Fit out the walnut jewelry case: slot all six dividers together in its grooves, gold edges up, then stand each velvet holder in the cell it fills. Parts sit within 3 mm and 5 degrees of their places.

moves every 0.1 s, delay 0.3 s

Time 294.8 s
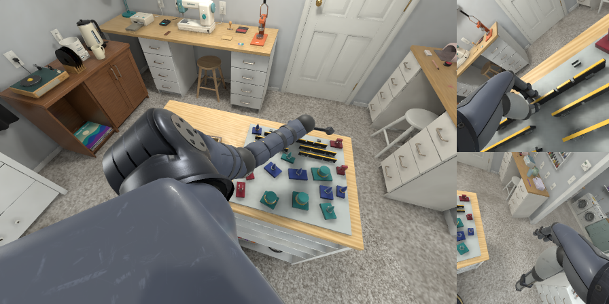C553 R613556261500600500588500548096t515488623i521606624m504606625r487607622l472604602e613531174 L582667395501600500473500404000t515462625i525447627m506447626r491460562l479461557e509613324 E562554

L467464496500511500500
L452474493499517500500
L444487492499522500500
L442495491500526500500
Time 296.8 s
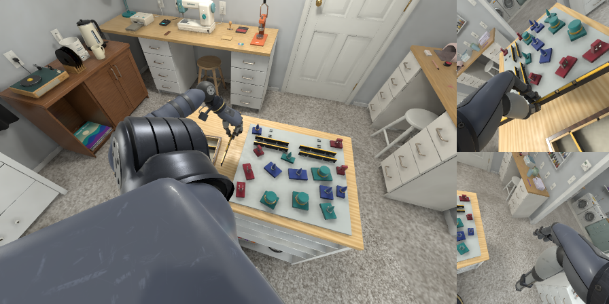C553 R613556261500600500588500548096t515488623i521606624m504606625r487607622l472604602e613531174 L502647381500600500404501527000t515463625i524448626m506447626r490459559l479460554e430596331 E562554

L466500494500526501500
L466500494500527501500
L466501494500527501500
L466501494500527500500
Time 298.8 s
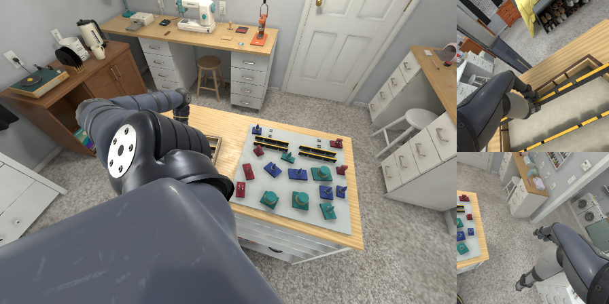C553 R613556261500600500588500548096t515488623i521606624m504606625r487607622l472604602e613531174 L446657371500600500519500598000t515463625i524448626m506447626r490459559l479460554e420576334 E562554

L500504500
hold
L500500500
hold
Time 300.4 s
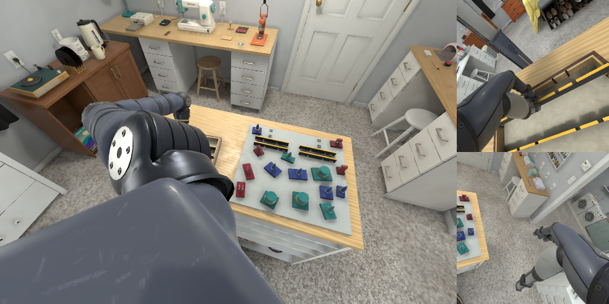C553 R613556261500600500588500548096t515488623i521606624m504606625r487607622l472604602e613531175 L446662371499600499512501599000t515463625i524448626m506447626r490459559l479460554e421579335 E562554

L500501500
L500503500500500501500
L500505499
L500506500
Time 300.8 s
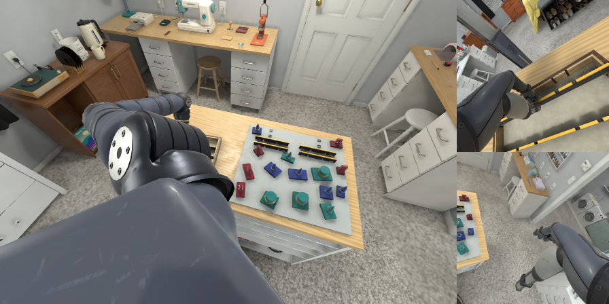C553 R613556261500600500588500548096t515488623i521606624m504606625r487607622l472604602e613531175 L446662371499600499512501599000t515463625i524448626m506447626r490459559l479460554e421579335 E562554

L500506500
L500505500
L499505499
L500505500
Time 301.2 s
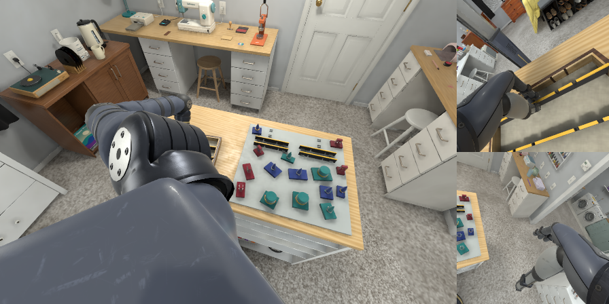C553 R613556261500600500588500548096t515488623i521606624m504606625r487607622l472604602e613531174 L446664371498600499512501599000t515463625i524448626m506447626r490459559l479460554e422580335 E562554

L500504500
hold
L500501499
hold
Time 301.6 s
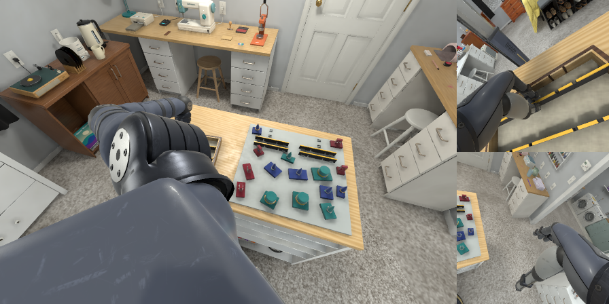C553 R613556261500600500588500548096t515488623i521606624m504606625r487607622l472604602e613531175 L446667371498600499512501599000t515463625i524448626m506447626r490459559l479460554e423581335 E562554

hold
L500500500t501493498i499503499m500502499
Lt500498500i500501500m500501500
L500499500t500501500i500499500m500499500
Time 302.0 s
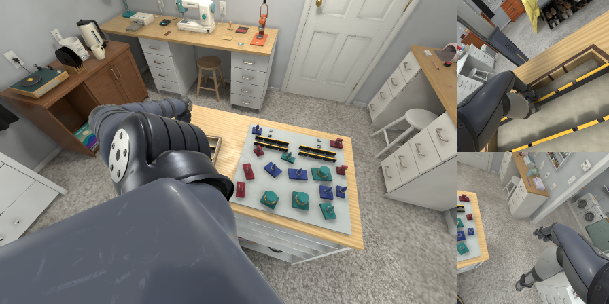C553 R613556261500600500588500548096t515488623i521606624m504606625r487607622l472604602e613531175 L446667371498600499512501599000t515463625i524448626m506447626r490459559l479460554e423582335 E562554

L500497500t500502500i500498500m500498500
L500490501t500503499i500497500m500496499
L501483501500498500500t500504500i500495500m500495500
L507480502500491500500t500505500i499490500m500494500r500500502l500500502
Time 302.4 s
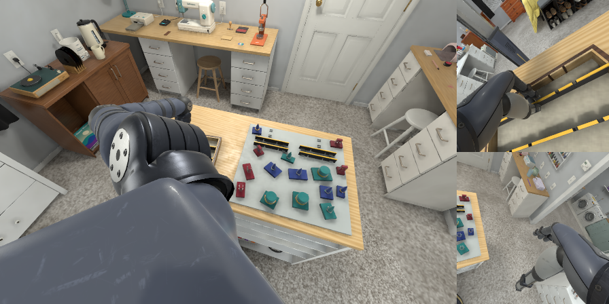C553 R613556261500600500588500548096t515488623i521606624m504606625r487607622l472604602e613531174 L446667371498600499512501599002t515464626i525448626m507446626r490459559l479460554e423582335 E562554

L514482503500483500500t500502500i499493500l500502503
L518486504500478500500t500500499i499496499m500498499e500502499
L521490504500475500500r500500502l501501503e501505498
L522493504500474500500r500500502e501508495
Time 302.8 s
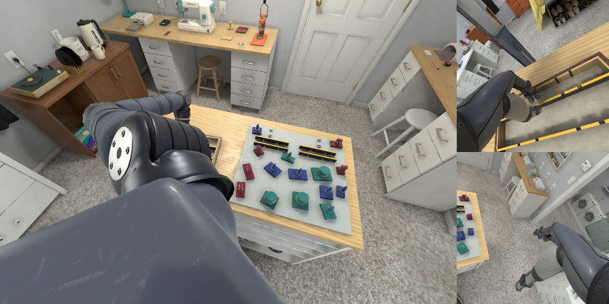C553 R613556261500600500588500548096t515488623i521606624m504606625r487607622l472604602e613531175 L448660371498600499503501600013t515468625i524441626m507440626r490459560l478460555e422580335 E562554

L522494504500474499500r500500502e500510493
L521495503500474499500r500500502l500500501e499510492
L521497503500474500500r500500502l500500501
L522498503500474500500i500501500
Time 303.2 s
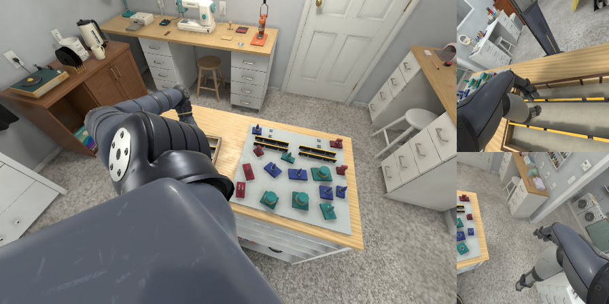C553 R613556261500600500588500548096t515488623i521606624m504606625r487607622l472604602e613531174 L458656373499600499466501594013t515468624i523439625m507439625r490459563l479461558e422582333 E562554

L522498503500474499500
L522499504501475499500r500501501
L522500504501475500500
L522499503500474500500
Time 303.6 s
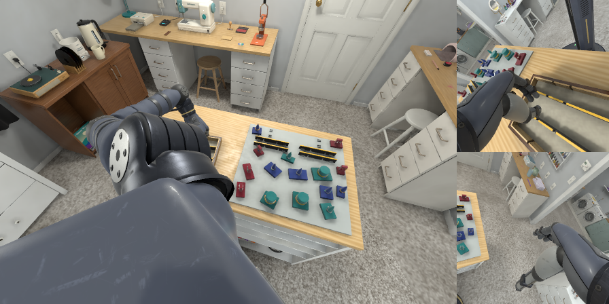C553 R613556261500600500588500548096t515488623i521606624m504606625r487607622l472604602e613531174 L467654375499600498432501574013t515468624i523439625m507439625r490459565l479461559e422586329 E562554

L523500503500474500500
L523500503500474500500
L523500503500474500500e498508487
L524500503501474500500
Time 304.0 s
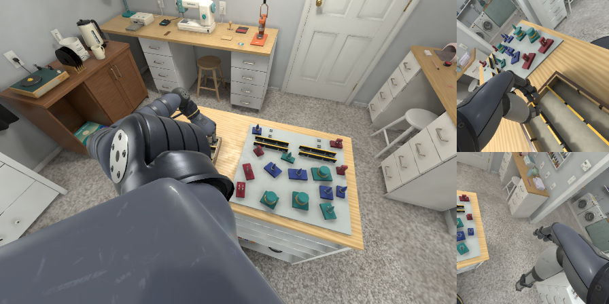C553 R613556261500600500588500548096t515488623i521606624m504606625r487607622l472604602e613531174 L477654377500600498409501542013t515468624i523440625m507439625r490460566l479461559e421592324 E562554

L525500503501474500500
L525499503500474500500
L526500502500474500500
L527500503500474500500
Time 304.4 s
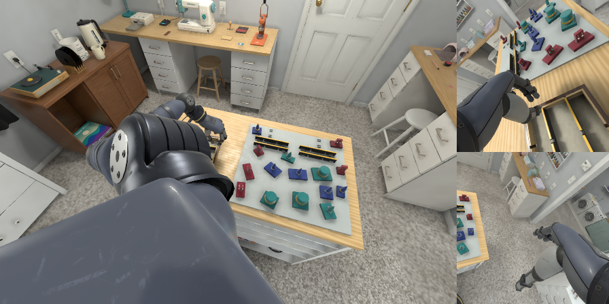C553 R613556261500600500588500548096t515488623i521606624m504606625r487607622l472604602e613531174 L487654378500600499400500504013t515468624i523440625m507439625r490460566l479461559e421596318 E562554

L528500503500474499500
L529500503501474499500
L530500502500474500500
L532499503500474500500e532528493
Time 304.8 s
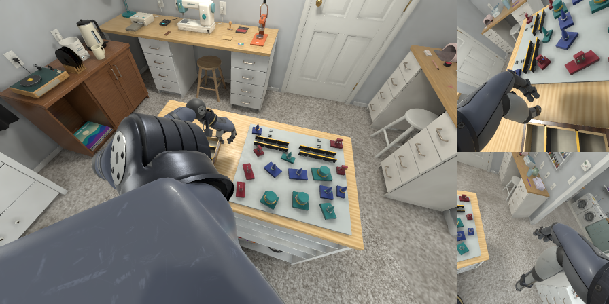C553 R613556261500600500588500548096t515488623i521606624m504606625r487607622l472604602e613531175 L499654380500600499406500466013t515468624i523440625m507439625r490460566l479461559e423600315 E562554

L534500504500474501500e540531492
L537500504500474501500
L541500504501474500500
L547501504501475500500
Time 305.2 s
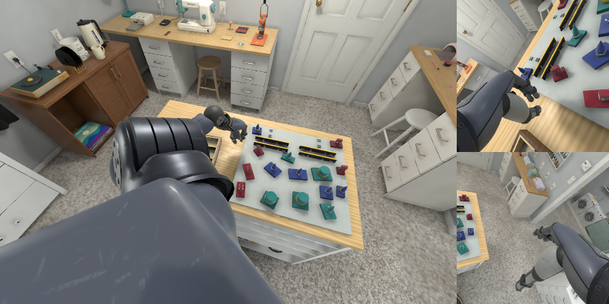C553 R613556261500600500588500548096t515488623i521606624m504606625r487607622l472604602e613531175 L513654381501600499426500433013t515468624i523440625m507439625r490460566l479461559e433610312 E562554

L552503504500476501500
L552507504500481501500
L548512503501487501500
L533515502
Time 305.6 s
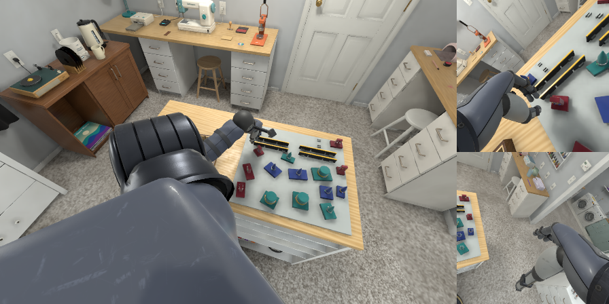C553 R613556261500600500588500548096t515488623i521606624m504606625r487607622l472604602e613531175 L532654383501600499457500410013t515468624i523440625m507439625r490460566l479461559e457622311 E562554

L518515501501498500500
L506509500
hold
hold
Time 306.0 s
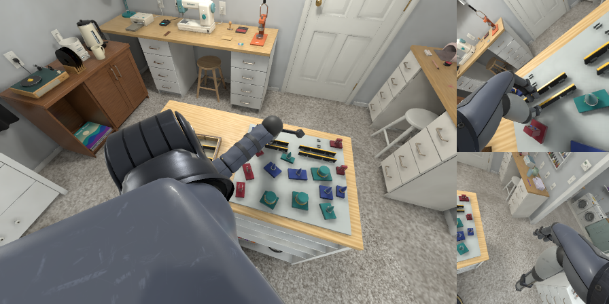C553 R613556261500600500588500548096t515488623i521606624m504606625r487607622l472604602e612531174 L549660384500600500472500404013t515468624i523440625m507439625r490460566l479461559e479625311 E562554

L499501500
L500502500
L500507499499499500500
L500512497
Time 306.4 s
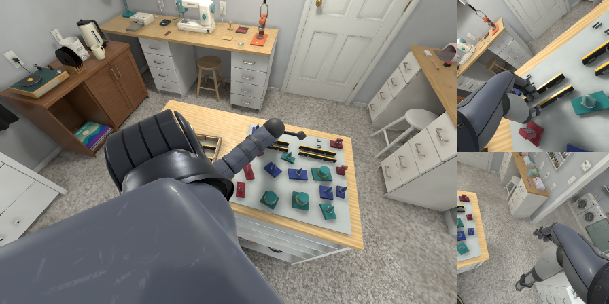C553 R613556261500600500588500548096t515488623i521606624m504606625r487607622l472604602e613531175 L551661384500600500473500404013t515468624i523440625m507439625r490460566l479461559e481625311 E562554

L499513497
L499512498
L500507500
hold
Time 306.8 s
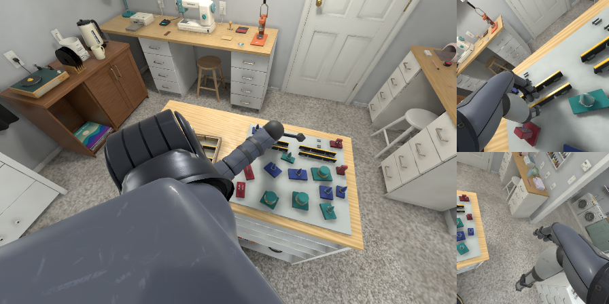C553 R613556261500600500588500548096t515488623i521606624m504606625r487607622l472604602e613531174 L550665384500600499473499404013t515468624i523440625m507439625r490460566l479461559e481626310 E562554

hold
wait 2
L500498501
L501498502
L501499502
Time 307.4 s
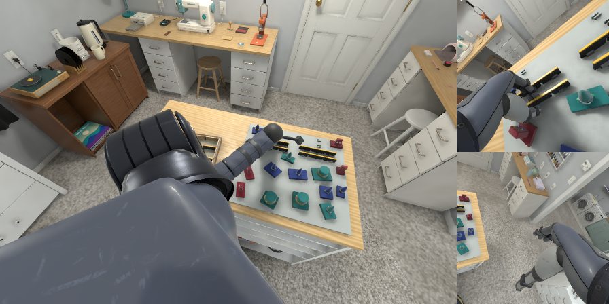C553 R613556261500600500588500548096t515488623i521606624m504606625r487607622l472604602e613531174 L550668383500600499473499404013t515468624i523440625m507439625r490460566l479461559e481626309 E562554

L500500501500501500500
L500500500
hold
Lt500496500i500503500m500504500
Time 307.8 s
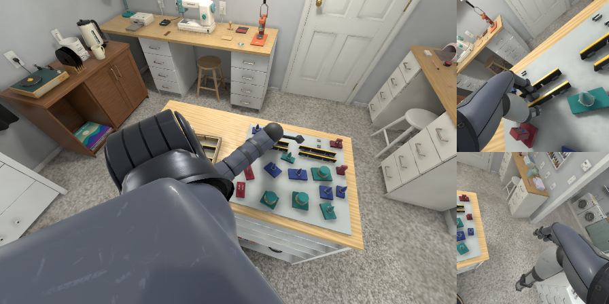C553 R613556261500600500588500548096t515488623i521606624m504606625r487607622l472604602e613531174 L551667384500600499473500404013t515468624i523440625m507439625r490460566l479461559e481626310 E562554

Lt500495500i500504500
Lt500495500i500504500m500505500
Lt500495500i500504500m500505500
Lt500495500i500504500m500505500
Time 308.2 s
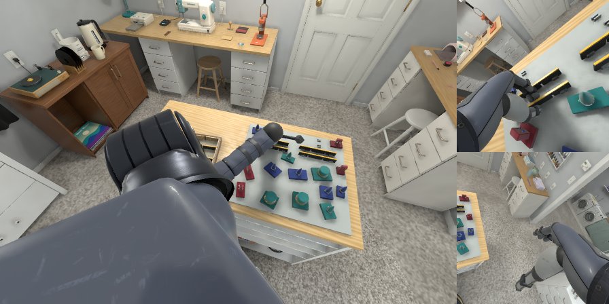C553 R613556261500600500588500548096t515488623i521606624m504606625r487607622l472604602e613531174 L551667384500600500473500404010t515466624i523441625m507441625r490460566l479461559e481626310 E562554

Lt500495500i500505500m500505500
Lt500498499i500503500m500501499
Lt501494497i500502499m499502498r500500499
Lt501492497m499503498r500500497l501500498
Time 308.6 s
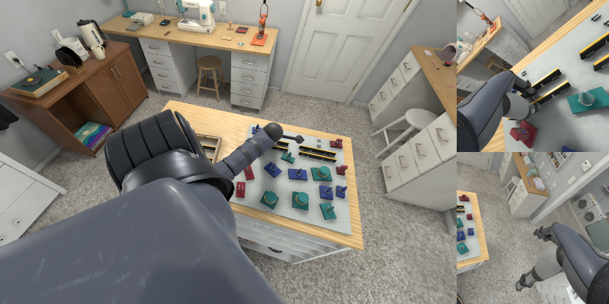C553 R613556261500600500588500548096t515488623i521606624m504606625r487607622l472604602e613531174 L551667384500600500473500404001t515462625i524445626m507446626r490460566l479461559e481626310 E562554

Lt501491498i499502499m499504499
Li499503499r500500497l501500497
Lt501493498r500500497
hold
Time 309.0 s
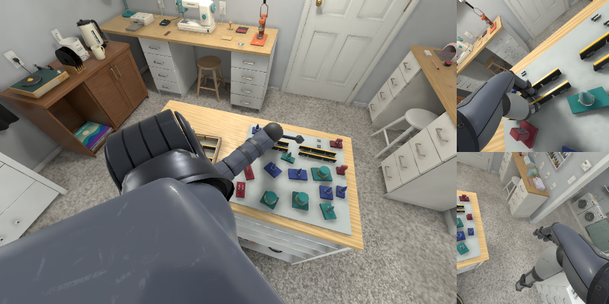C553 R613556261500600500588500548096t515488623i521606624m504606625r487607622l472604602e613531174 L551667384500600500473500404001t515461624i524446626m506446625r490460564l479461558e481626310 E562554

L500499500i499504499m500505498r500499498l500499498
L499490500
L496480500500501500500
L483473499500506500500m500504498r500499498l500499499
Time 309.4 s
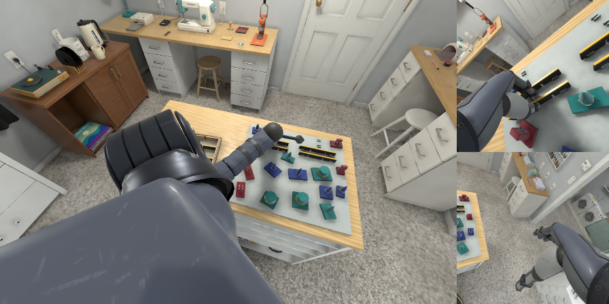C553 R613556261500600500588500548096t515488623i521606624m504606625r487607622l472604602e613531175 L551667384500600500472500404000t515461625i524445626m506446626r490460561l479461556e481626310 E562554

L467471499500512500500
L452475499500518500500
L444481498499523500500
L443486498499526500500
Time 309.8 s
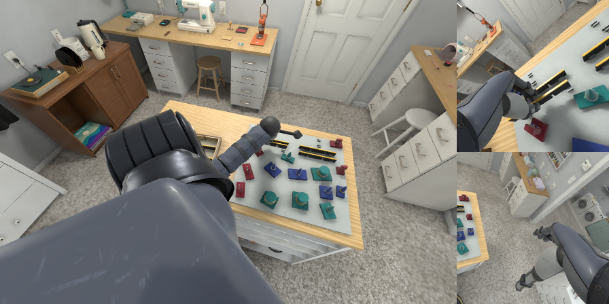C553 R613556261500600500588500548096t515488623i521606624m504606625r487607622l472604602e612531175 L545658384500600500466500406000t515461625i523446626m506447626r490459560l479460554e477625311 E562554

L444490498500526500500
L446495498500526499500
L447497497499527499500
L448499498499527500500
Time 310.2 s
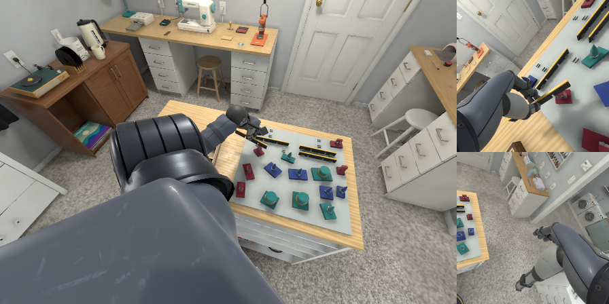C553 R613556261500600500588500548096t515488623i521606624m504606625r487607622l472604602e613531174 L522650383500600500436500423000t515461625i523446626m507447626r490459559l479459554e451619313 E562554

L448500498499526500500e466470498
L447500498500526500500e474476496
L447500497500527500500e480480497
L445501497500527500500e486483499
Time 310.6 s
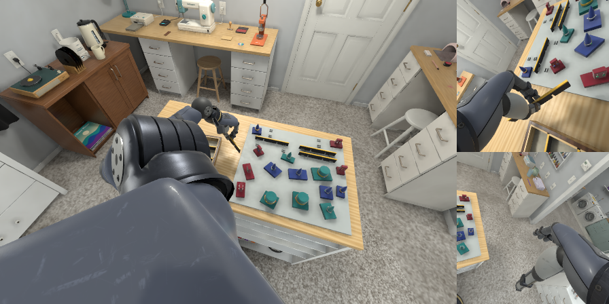C553 R613556261500600500588500548096t515488623i521606624m504606625r487607622l472604602e613531175 L499649382500600500411499454000t515461625i523446626m507447626r490459559l479459554e426604314 E562554

L444503498500526500500
L446508498500524500500
L451513498499521500500
L466516498499514500500t500493498
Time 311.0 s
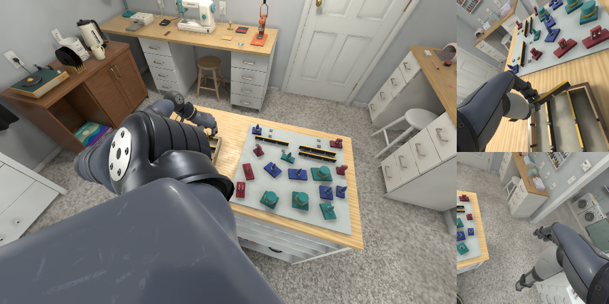C553 R613556261500600500588500548096t515488623i521606624m504606625r487607622l472604602e613531175 L475650381500600500400500492000t515461625i523446626m507447626r490459559l479459554e417595312 E562554

L481516499500507501500
L493510499500503501500
hold
L500500500
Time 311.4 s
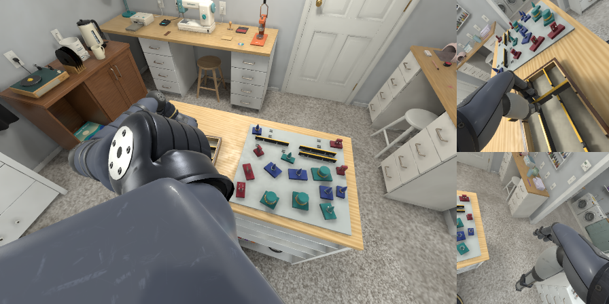C553 R613556261500600500588500548096t515488623i521606624m504606625r487607622l472604602e613531174 L457655379501600499402501517000t515461625i523446626m507447626r490459559l479459554e416592313 E562554

hold
hold
L500501500500501498500
L500502499500502496500
L500505499500502497500
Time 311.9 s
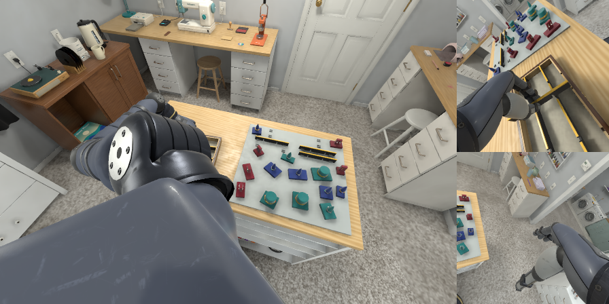C553 R613556261500600500588500548096t515488623i521606624m504606625r487607622l472604602e613531175 L456657380500600499402500519000t515462625i523446626m507447626r490459559l479459554e416592314 E562554

L500508500
L500506500
L500502500
hold
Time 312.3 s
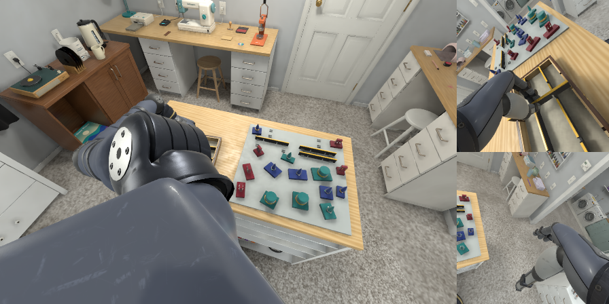C553 R613556261500600500588500548096t515488623i521606624m504606625r487607622l472604602e613531174 L456658379504600499402504521000t515462625i523446626m507447626r490459559l479459554e417593314 E562554

hold
L500501500
hold
L500502500499499500500
L500502500
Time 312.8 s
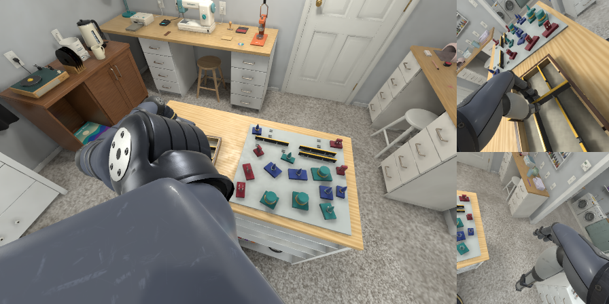C553 R613556261500600500588500548096t515488623i521606624m504606625r487607622l472604602e613531174 L456660379504600499402504521000t515462625i523446626m507447626r490459559l479459554e417594314 E562554

L500502500500500500500
L500503500
L500504499
L500504499
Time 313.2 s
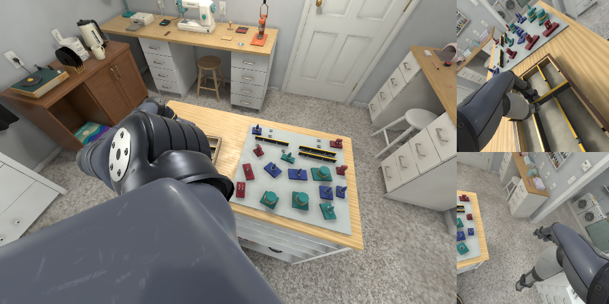C553 R613556261500600500588500548096t515488623i521606624m504606625r487607622l472604602e613531174 L456661379504600498402504521000t515462625i523446626m507447626r490459559l479459554e418594315 E562554

hold
L500501500
hold
hold
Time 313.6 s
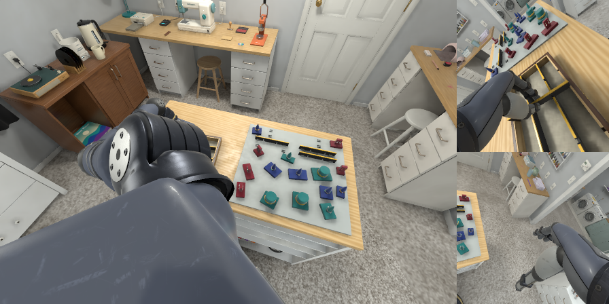C553 R613556261500600500588500548096t515488623i521606624m504606625r487607622l472604602e613531174 L456662379504600499402504521000t515462625i523446626m507447626r490459559l479459554e418595315 E562554

L500500500
L500502500
L500504500
L500505500
L500506500
L500506500
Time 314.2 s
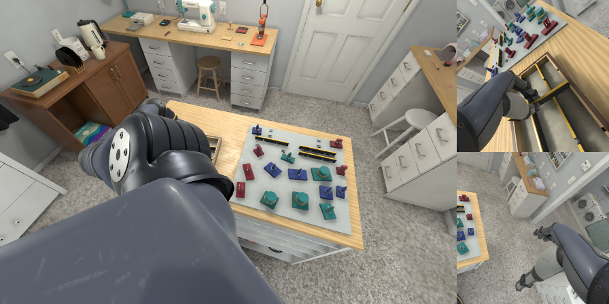C553 R613556261500600500588500548096t515488623i521606624m504606625r487607622l472604602e613531174 L456663379504600499402504521000t515462625i523446626m507447626r490459559l479459554e419595315 E562554

L500506500
L500506500
L500506500
L500505500
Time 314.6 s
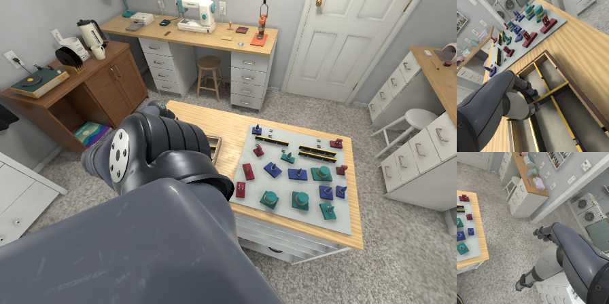C553 R613556261500600500588500548096t515488623i521606624m504606625r487607622l472604602e613531175 L456665379504600499402504521000t515462625i523446626m507447625r490459559l479459554e419596315 E562554

hold
hold
L500502500
hold
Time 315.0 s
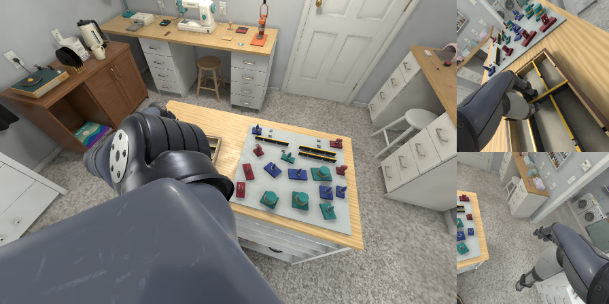C553 R613556261500600500588500548096t515488623i521606624m504606625r487607622l472604602e613531175 L456667380504600499402504521000t515462625i523446626m507447625r490459559l479459554e420596316 E562554

hold
L500502500
L500504500497499501500
L500506501494498502500
L500507501495499502500
L500506501
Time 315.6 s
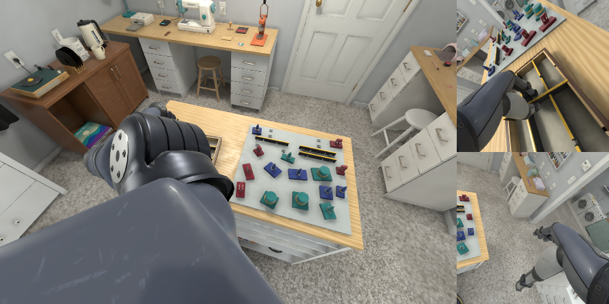C553 R613556261500600500588500548096t515488623i521606624m504606625r487607622l472604602e613531175 L456667380504600498402504521000t515462625i523446626m507447625r490459559l479459554e420597316 E562554

L500505500
hold
hold
hold
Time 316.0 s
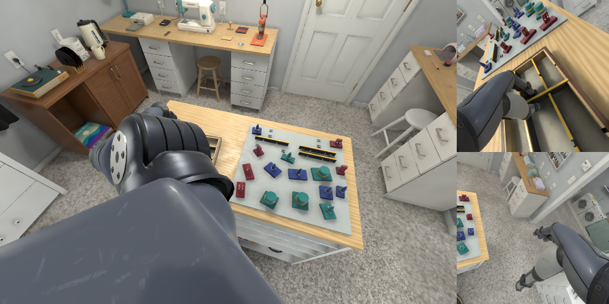C553 R613556261500600500588500548096t515488623i521606624m504606625r487607622l472604602e613531174 L456669380502600493402503519000t515461625i523446626m507447625r490459559l479459554e422597319 E562554

Lt500493498i500504498m500502499
hold
hold
L500497500
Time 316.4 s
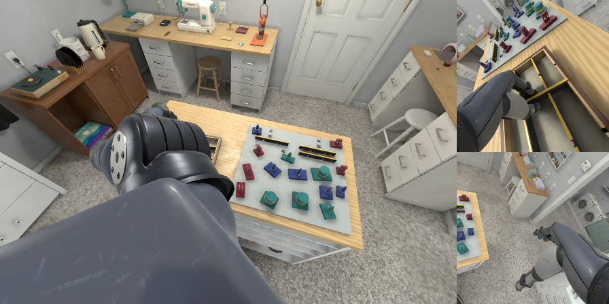C553 R613556261500600500588500548096t515488623i521606624m504606625r487607622l472604602e613531175 L456670380502600493402503519000t515461625i523446626m507447625r490459559l479459554e422597319 E562554

L500493499
L500489499
L500487500
L500487500
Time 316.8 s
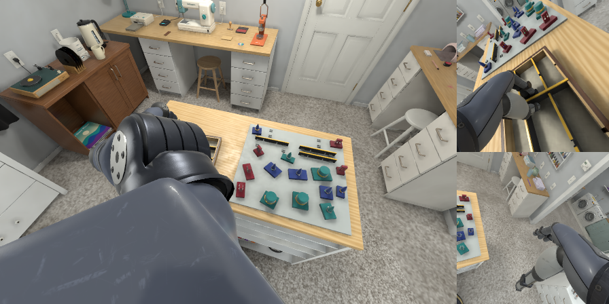C553 R613556261500600500588500548096t515488623i521606624m504606625r487607622l472604602e613531174 L456669379501600493402503519000t514461625i524446625m507447625r490459559l479459554e422597318 E562554

L500489500
L500492500
hold
hold
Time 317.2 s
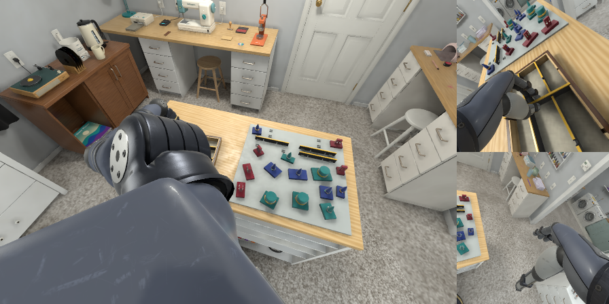C553 R613556261500600500588500548096t515488623i521606624m504606625r487607622l472604602e613531175 L456664380502600493402503519000t514462625i524446625m507446626r490459559l479459554e420595318 E562554

hold
L501490501495500500500
L501483502491500500500
L500487502494499500500t501494498i499501499m499504498
L500498500t501496499i499500500
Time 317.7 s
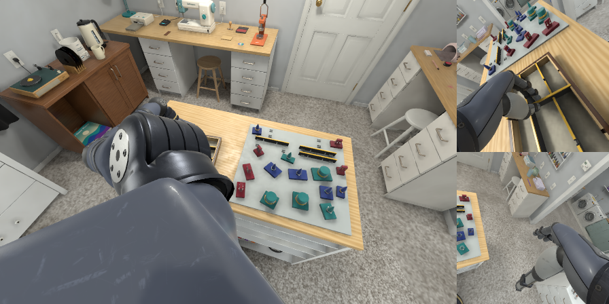C553 R613556261500600500588500548096t515488623i521606624m504606625r487607622l472604602e613531174 L456663379502600493402503519000t514462625i524446625m507446626r490459559l479459554e420595317 E562554

L500501499
Li500501500m500502499
hold
hold
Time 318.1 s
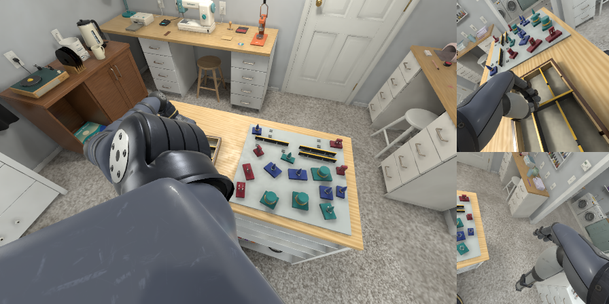C553 R613556261500600500588500548096t515488623i521606624m504606625r487607622l472604602e613531174 L456659380502599485402505518000t514458624i523448624m506448625r490459559l479459554e420593321 E562554

hold
Lt501499499i500499500m500499500r500500502l500500501
Lt501505500i500494500m500495500r500502503l501502503
Lt501509501i501492501m500492501r500501506l501502504
Lt500509501i500493501
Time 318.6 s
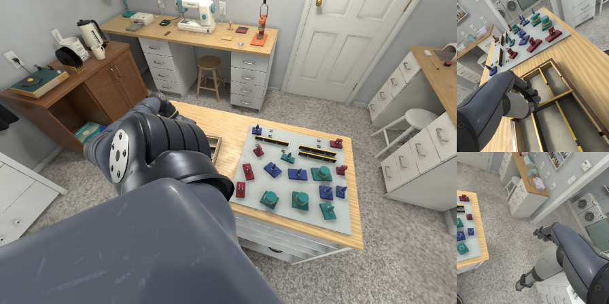C553 R613556261500600500588500548096t515488623i521606624m504606625r487607622l472604602e613531174 L456659380502599485402505518000t514457624i524448625m506448625r490459559l479459554e420593321 E562554

Ll500500502
Lm500498500r500500502l500500502
hold
hold
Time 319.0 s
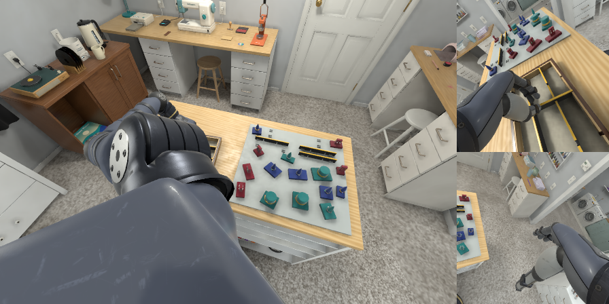C553 R613556261500600500588500548096t515488623i521606624m504606625r487607622l472604602e613531174 L456659380502599485402505518010t515466625i524440625m506440626r490460565l479461558e420593321 E562554

hold
L500494500
L500488500
L500485500
L500486500e494492500
